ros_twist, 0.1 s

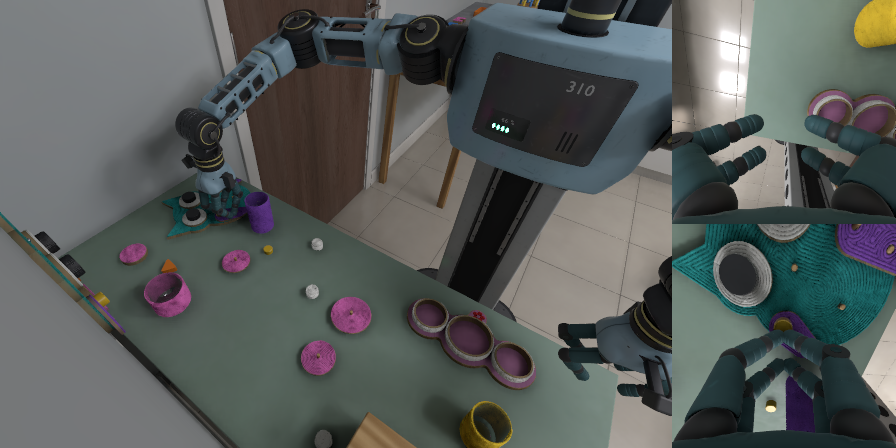R 403 -539 45, 0 0 -100, -99 -11 0, 0, tips 19 -6 131, 19 6 131, -19 6 132, -19 -6 132. L 347 231 102, 0 0 -100, 23 -97 0, 35, tips 18 26 110, 19 -26 110, -19 -25 110, -19 26 110. Base. Camera 729 43 618, -56 -42 -72, -60 80 -1

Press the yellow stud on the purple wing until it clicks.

right_twist: {linear: {x: 0.000, y: 0.001, z: -0.027}, angular: {x: 0.00, y: 0.00, z: 0.00}}
right_gripper: {position: 0.000}
right_thumb: {thumb_x: 0.000, thumb_y: 0.011, thumb_z: -0.005}
right_index: {index_x: 0.000, index_y: -0.017, index_z: -0.011}
right_middle: {middle_x: 0.000, middle_y: -0.020, middle_z: -0.015}
right_ring: {ring_x: 0.000, ring_y: 0.009, ring_z: -0.005}
left_twist: {linear: {x: -0.001, y: 0.004, z: -0.001}, angular: {x: 0.00, y: 0.00, z: 0.00}}
left_gripper: {position: 0.034}
left_thumb: {thumb_x: 0.000, thumb_y: 0.000, thumb_z: 0.000}
left_index: {index_x: 0.000, index_y: 0.000, index_z: 0.000}
left_middle: {middle_x: 0.000, middle_y: 0.000, middle_z: 0.000}
left_ring: {ring_x: 0.000, ring_y: 0.000, ring_z: 0.000}
cmd_vel: {linear: {x: 0.000, y: 0.000}, angular: {z: 0.00}}
